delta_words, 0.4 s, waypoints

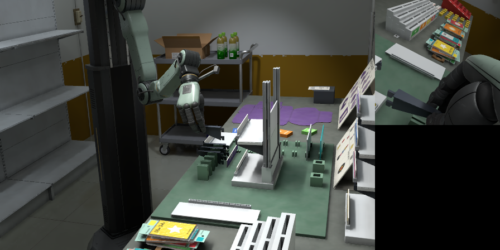R 22 510 1595, 22 97 -7, -30 0 -95, 0, tips 20 47 148, 31 64 150, 8 64 149, -14 50 69. Base. Camera 705, -1 30 95, 100 5 0

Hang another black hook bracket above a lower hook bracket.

R right 39 up 56 near 65 tipaway 0t502515495i498493497m499493497r500501498 B500500500
